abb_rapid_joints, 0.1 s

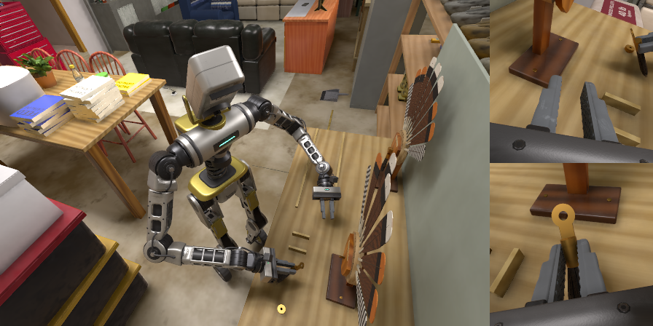R joints 18 37 -48 97 -132 19 -16, 488 -69 94, 63 65 -43, 74 -66 8, 14. L joints 1 48 -23 102 -77 26 -65, 464 186 133, 62 -70 -34, -75 -66 0, 22. Torso joints 470. Base. Camera 686 -357 1015, -57 42 -71, 67 73 -10
T_ROB_R: MoveAbsJ [18.3,36.6,-48.4,97.5,-132.4,19.2,-15.8], vmax, fine, tool0;
T_ROB_R: g_MoveTo 14.4;
T_ROB_L: MoveAbsJ [0.5,47.6,-22.9,102.1,-77.2,26.2,-65.0], vmax, fine, tool0;
T_ROB_L: g_MoveTo 21.6;
Set_torso [470.0];
Set_base [0.0,0.0,0.0];

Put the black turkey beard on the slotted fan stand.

T_ROB_R: MoveAbsJ [26.4,39.5,-62.3,92.7,-120.2,0.7,-21.9], vmax, fine, tool0;
T_ROB_R: g_MoveTo 0.0;
T_ROB_L: MoveAbsJ [0.6,47.6,-22.9,102.1,-77.2,26.3,-65.0], vmax, fine, tool0;
Set_base [0.1,-0.1,0.0];
